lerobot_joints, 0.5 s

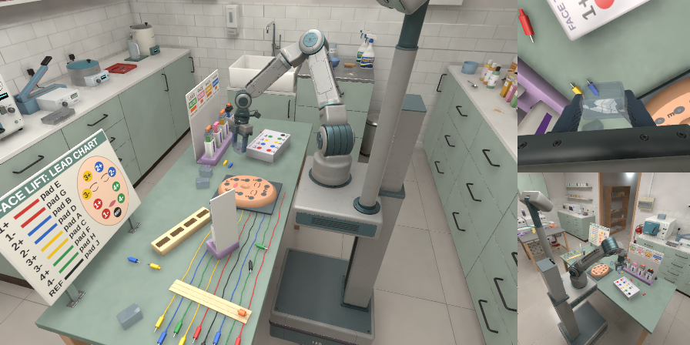R joints 68 44 59 119 -44 42 -42, 481 -136 103, 9 14 -99, -85 53 0, 56. Torso joints 564. Base. Camera 61 1022 831, 22 -78 -58, -96 -27 -1
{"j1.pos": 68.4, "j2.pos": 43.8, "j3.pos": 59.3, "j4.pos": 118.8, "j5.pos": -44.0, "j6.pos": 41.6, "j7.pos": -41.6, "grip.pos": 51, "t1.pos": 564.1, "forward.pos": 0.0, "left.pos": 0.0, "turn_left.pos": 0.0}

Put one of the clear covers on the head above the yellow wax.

{"j1.pos": 67.0, "j2.pos": 42.3, "j3.pos": 57.3, "j4.pos": 97.0, "j5.pos": -33.8, "j6.pos": 55.0, "j7.pos": -30.6, "grip.pos": 42, "t1.pos": 565.1, "forward.pos": -0.1, "left.pos": 0.0, "turn_left.pos": 0.0}
